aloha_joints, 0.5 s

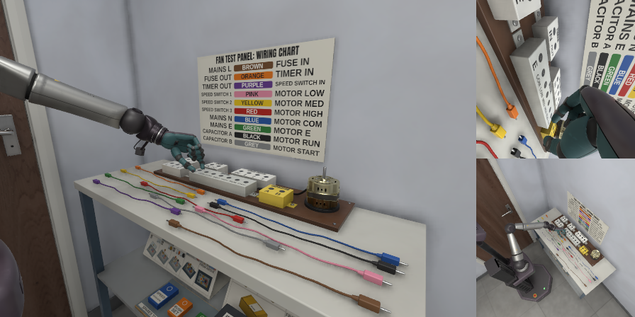R joints -62 48 -64 97 -24 31 23, 592 -14 91, -6 -79 -62, 100 -7 -1, 12, tips 15 28 124, 15 65 125, 6 44 75, -10 40 66, -21 39 60. Torso joints 565. Base. Camera 107 -543 302, 77 59 -25, 60 -80 0
[-1.089, 0.843, -1.125, 1.699, -0.419, 0.549, 0.394, 0.12, 0.015, 0.028, 0.124, 0.015, 0.065, 0.125, 0.006, 0.044, 0.075, -0.010, 0.040, 0.066, -0.021, 0.039, 0.060, 0.565, 0.000, 0.000, 0.000]

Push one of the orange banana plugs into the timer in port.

[-1.092, 0.829, -1.130, 1.695, -0.421, 0.560, 0.382, 0.12, 0.015, 0.028, 0.124, 0.015, 0.065, 0.125, 0.006, 0.043, 0.075, -0.010, 0.040, 0.065, -0.021, 0.039, 0.059, 0.535, 0.000, 0.000, 0.000]
